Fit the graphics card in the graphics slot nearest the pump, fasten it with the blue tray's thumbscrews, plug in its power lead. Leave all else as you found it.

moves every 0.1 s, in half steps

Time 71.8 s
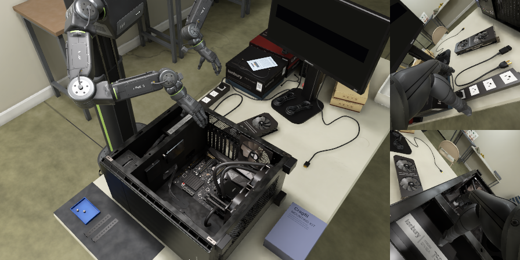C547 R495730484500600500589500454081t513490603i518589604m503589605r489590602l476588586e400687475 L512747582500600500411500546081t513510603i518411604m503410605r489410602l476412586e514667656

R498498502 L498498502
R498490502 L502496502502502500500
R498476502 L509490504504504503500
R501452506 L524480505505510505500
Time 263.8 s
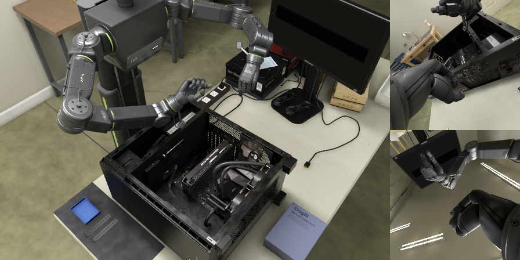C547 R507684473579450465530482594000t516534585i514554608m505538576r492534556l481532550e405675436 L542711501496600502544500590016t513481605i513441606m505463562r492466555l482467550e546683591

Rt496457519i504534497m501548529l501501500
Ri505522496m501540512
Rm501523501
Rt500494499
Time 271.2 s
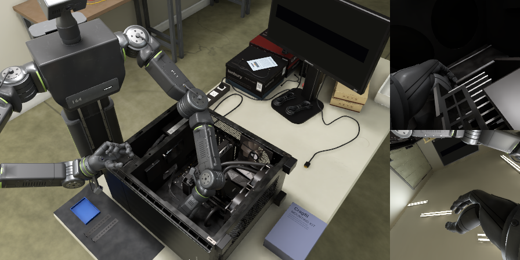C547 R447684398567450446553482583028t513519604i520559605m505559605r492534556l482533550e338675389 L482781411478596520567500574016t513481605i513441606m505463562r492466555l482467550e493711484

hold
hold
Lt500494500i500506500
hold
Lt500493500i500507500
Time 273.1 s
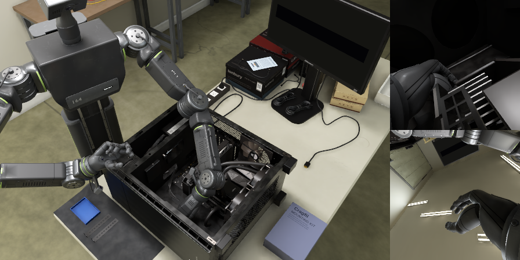C547 R447684398567450446553482583028t513519604i520559605m505559605r492534556l482533550e338675389 L482781411478596520567500574005t513474605i513450605m505463555r492466549l482466544e494711484

L499454504t502484495i502514495m500500498l500499499
L498430502m500499498e533470517
L498404502t503482494i502517493r499499499
L496386501t503479492i503520492
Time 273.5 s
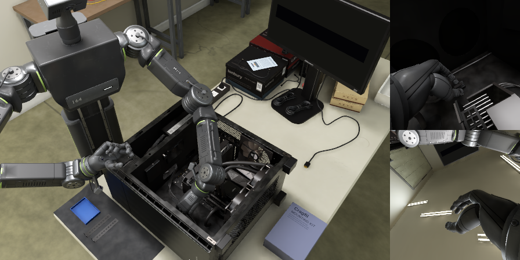C547 R447684398567450446553482583028t513519604i520559605m505559605r492534556l482533550e338675389 L481771411479596520567500574006t514474605i513449606m505462552r492465548l482465543e499707488

L496370499t503476491i504523490
L496360499t503473488i503526487
L498356500498500502500t504471487i503528485e536442511
L502356498496498501500t504468484i505531483r500499500e533440509
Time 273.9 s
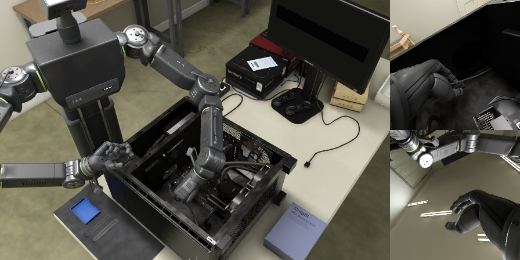C547 R447684398567450446553482583028t513519604i520559605m505559605r492534556l482533550e338675389 L481750410479596519567500574005t514473604i514449606m505462552r491464547l482465543e506699491

L511356498492496500500e532438513
L518356500488494500500
L524356503484492499500t504469485i506531483
L523356507482490498500
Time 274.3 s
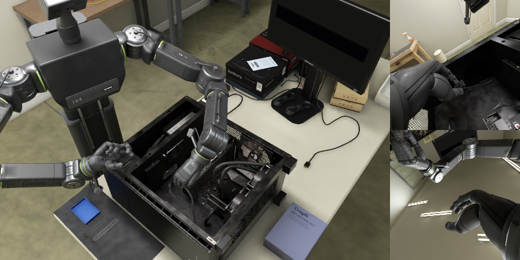C547 R447684398567450446553482583028t513519604i520559605m505559605r492534556l482533550e338675389 L484727410479597512565504576005t514473604i514449606m505462552r491464547l482465543e511689495

L522360513480488498500
L519364518480488498500
L516382522485486501500
L512408521495482507500
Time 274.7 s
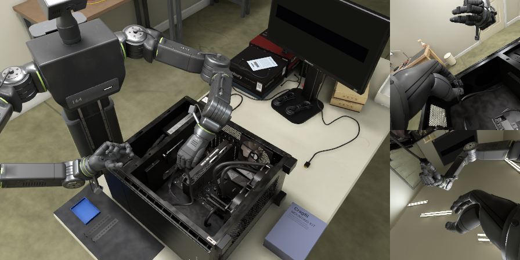C547 R447684398567450446553482583028t513519604i520559605m505559605r492534556l482533550e338675389 L487705412480598501559512580005t514473604i513449606m505462552r491464547l482465543e515682500

L511444518505476513500e510476520
L511470515515472519500e507482516
L512492511520468524500
L512500511523468527500
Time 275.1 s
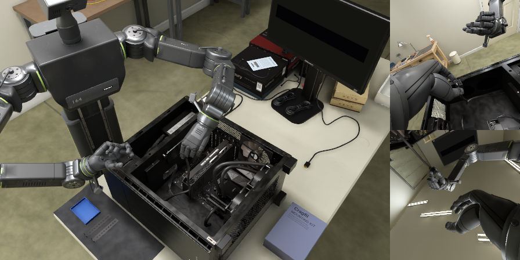C547 R447684398567450446553482583028t513519604i520559605m505559605r492534556l482533550e338675389 L489698414471596502546512588005t514473604i513449606m505462552r491464547l482465543e516679504

L513504509523466527500
L515506509523466527500
L515506509524466525500
L515506509524466525500
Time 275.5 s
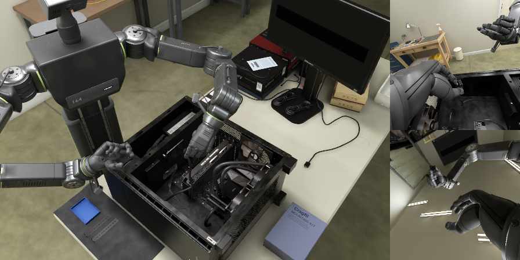C547 R447684398567450446553482583028t513519604i520559605m505559605r492534556l482533550e338675389 L491699415455589508527505596005t514473604i513449606m505462552r491464547l482465543e517679506

L515504507524466525500
L515504507523466527500
L517504507523466527500
L517504507523466527500
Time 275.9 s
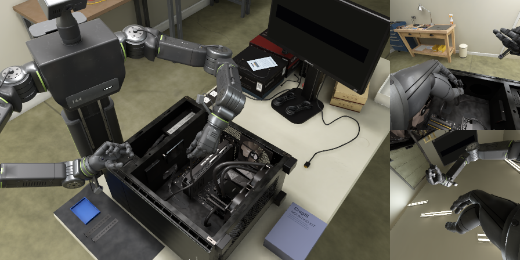C547 R447684398567450446553482583028t513519604i520559605m505559605r492534556l482533550e338675389 L493700416441580509508495600005t514473604i513449606m505462552r491464547l482465543e517680508

L517504507523466527500
L517504506524466525500
L519504506524466525500
L519502506523466527500
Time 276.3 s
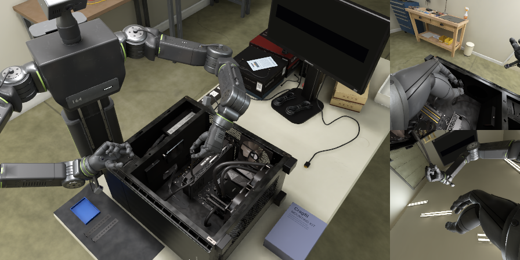C547 R447684398567450446553482583028t513519604i520559605m505559605r492534556l482533550e338675389 L495700417428569507491481598005t514473604i513449606m505462552r491464547l482465543e517680510

L519502508523468527500
R500498502 L517504507523468527500
R504500503500500502500 L515504509523468527500e504492513
R513502505499502504500 L512504511525468527500e503492517
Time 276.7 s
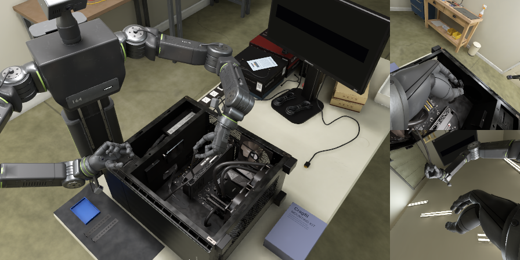C547 R447684398567450446553482583028t513519604i520559605m505559605r492534556l482533550e338675389 L498701418417556501478466591005t514473604i513449606m505462552r491464547l482465543e518680513

R537508507498504510500 L512504513525468527500
R565512513496504518500 L510504512525468527500
R593520523496504528500e580498489 L512506513525468529500
R611524535495504534500e600492491 L512506511525468529500
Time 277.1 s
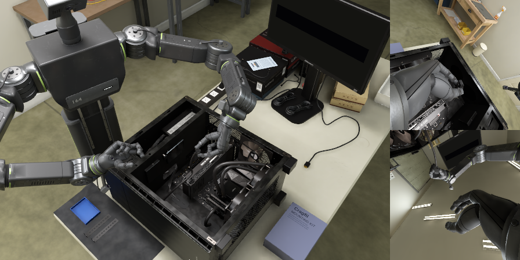C547 R456686400570455445556488582028t513519604i520559605m505559605r492534556l482533550e345676388 L500701419410543492468449580005t513473604i513449606m505462552r491464547l482465543e518679516

R618526550494500538500e613486496 L512506513525470529500
R618528564492496539500e616478501 L514506513525470527500
R611526579492490539500e615468507 L512506513525470527500
R603524588493486537500e617464515 L512506513525468527500
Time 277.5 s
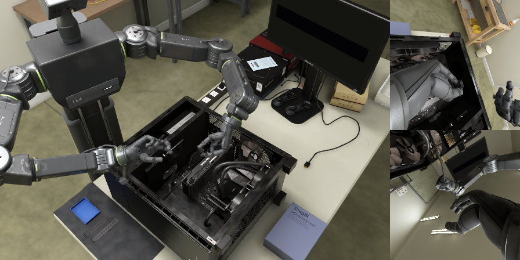C547 R476691408578468447557503582028t513519604i520559605m505559605r492534556l482533550e363673388 L502702420406530481465434566005t512473604i513449606m505462552r491464547l482465543e518679519

R589524593495484534500e606464519 L514506513525468529500
R576530591496484530500e595472523 L514506513525468529500
R553540574496486522500e577490524 L514508513525470529500
R534546552497490516500e553508519 L514508513525470527500
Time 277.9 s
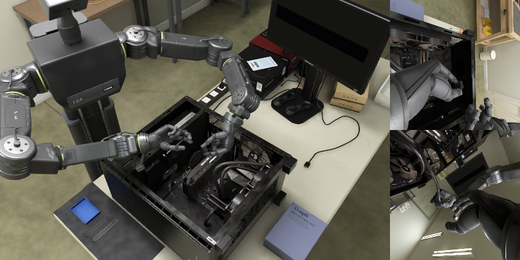C547 R490696423587480455548514587028t513519604i520559605m505559605r492534556l482533550e380668391 L505703422407518467467420550005t510473604i513449606m505462552r491464547l482465543e519679522

R515546527e530522512 L512508511523470527500
R504538513 L512508511524472525500
R499526504500498502500 L510506510518478522500
R497512504 L507504507513484515500t510470485
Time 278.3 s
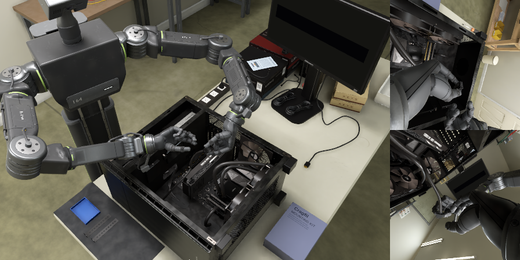C547 R492703426589483457546517587028t513519604i520559605m505559605r492534556l482533550e383672393 L507704423411509454473410534004t508472604i513449606m505462552r491464547l482465543e518679525

L503502505508490510500
Lt512470485
hold
hold
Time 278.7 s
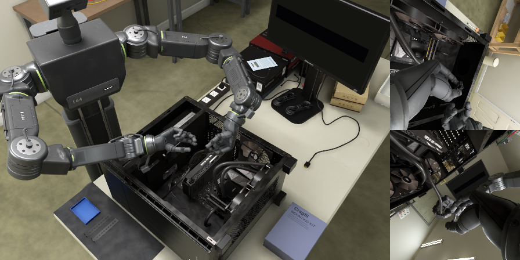C547 R492704426589483458545517588028t513519604i520559605m505559605r492534556l482533550e384672393 L508705423413507451476408530005t510473604i513449606m505462552r491464547l482465543e518679525

hold
hold
hold
R496498499 L496496501
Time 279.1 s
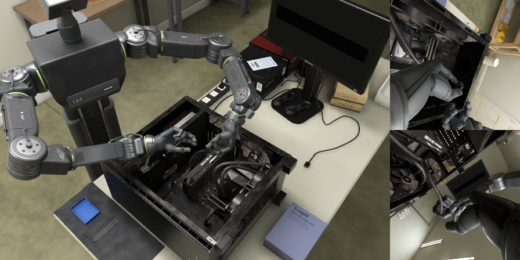C547 R492704426589483458545517588028t513519604i520559605m505559605r492534556l482533550e383672393 L508705423413507451476408530005t510473604i513449606m505462552r491464547l482465543e518679525

Lt511469484
hold
L496498501
R496498501
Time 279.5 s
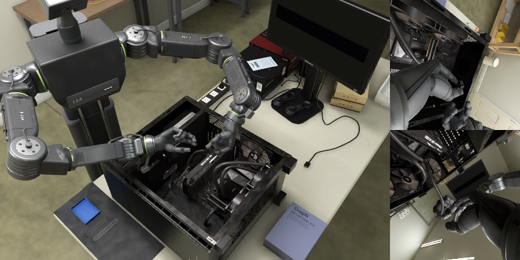C547 R492704426589483458545517588028t513519604i520559605m505559605r492534556l482533550e383672393 L508705423413507451475408530005t513473604i513449606m505462552r491464547l482465543e518679525

hold
hold
hold
hold
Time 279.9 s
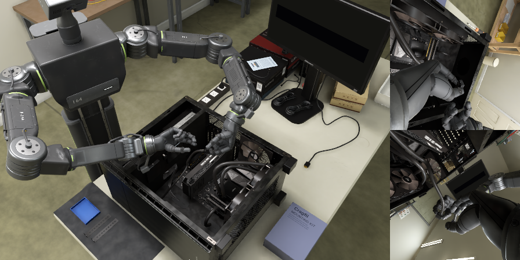C547 R492704426589483458545517588028t513519604i520559605m505559605r492534556l482533550e383672393 L508705423413507451475408530005t515473604i513449606m505462552r491464547l482465543e518679526

R502500500499502496500t500503500i500499500m500499500
R510502502496504491500t501510498i500496499m500496499r500500499l500500499
R522506504493510484500t500503500i500499500m500499500r500500499
R532510504490512480500t501509498i499496499m500496499r500500499l501500499 Lt506469485i507530483
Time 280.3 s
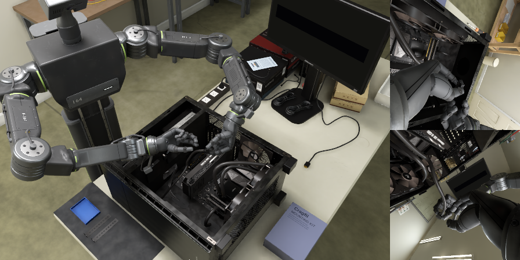C547 R494704426587478455549516586020t513524604i520557605m505557605r492534555l482533550e385675394 L508705423413507451475408530005t515473604i513449606m505462552r491464547l482465543e518679526

R536510501488514477500t499497501i500500501m500500501r500500501l501500500
R535510499490512480500t500502500i500499500m500499500r500500501
R530506494493508486500t499495501i501501501m500501501
R524504491e527514518
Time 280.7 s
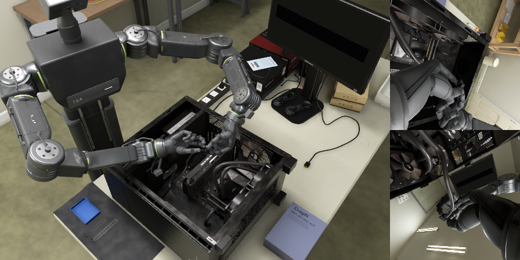C547 R500705425581467452555516582020t513524604i520556605m505556605r492534556l483533550e391682398 L508705423413507451475408530005t515473604i513449605m505462552r491464547l482465543e518679526

R521502488499502496500e518504512
R517502487 Lt505469485
R512500490
R507498493
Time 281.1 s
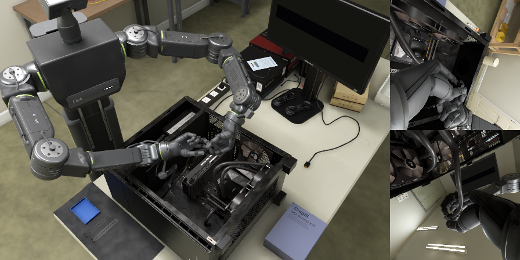C547 R504706423580465451556515582022t512522604i520557606m505557606r492534556l483533550e393682399 L508705423413507451475408530005t515473604i513449605m505462552r491464547l482465543e518679526

R503498496
hold
hold
hold
Rt500505500i500493500m500494500
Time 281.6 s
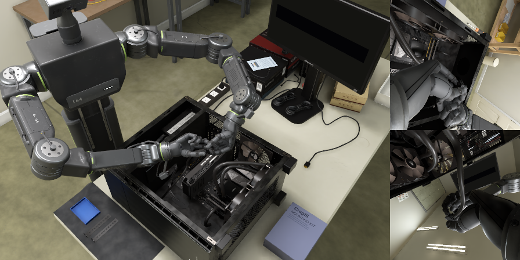C547 R504706423580466451556515582022t512522604i520556606m505556606r492534556l483533550e394682399 L508705423413507451475408530005t515473604i513449605m505462552r491464547l482465543e518679526

R498498502
Rt500505500i499493499m500494499
Rt500504500i499492499m500494499
Rt500504500 Lt505469485
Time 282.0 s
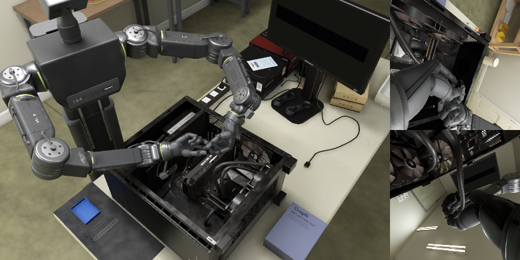C547 R504706423580466451556515582009t512527605i520549606m505550606r492534556l483533550e394682399 L508705423413507451475408530005t515473604i513449605m505462552r491464547l482465543e518679525

Rt500499500i500493500m501500500
Rt500504499i499496499m500498499
Rt501512496i498493497m500494497r500500498l500500499
Rt502520493i497490495m499490496l500500498
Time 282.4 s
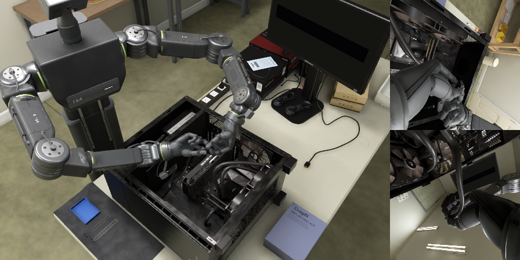C547 R504706423580466452556515582006t512528604i520546607m505548605r492534555l482533549e394682399 L508705423413507451475408530005t514473604i513449606m505462552r491464547l482465543e518679525

Rt503523491i497487494m499488495r500500497
Rl501500498
Ri498487494r500500498l501500498
Rm500490495r500500498
